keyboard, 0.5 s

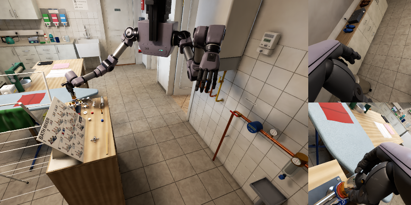R -731 691 1142, 1 100 6, -75 -3 66, 35, tips 15 21 125, 23 70 125, 5 73 126, -12 43 56, -28 41 51. L 224 301 606, 0 100 0, 35 0 94, 96, tips 15 12 123, 26 -105 124, 5 -106 125, -16 -106 122, -40 -102 103. Base. Camera 831, 1 57 82, 100 -3 0

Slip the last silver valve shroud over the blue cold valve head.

R> f27 x15
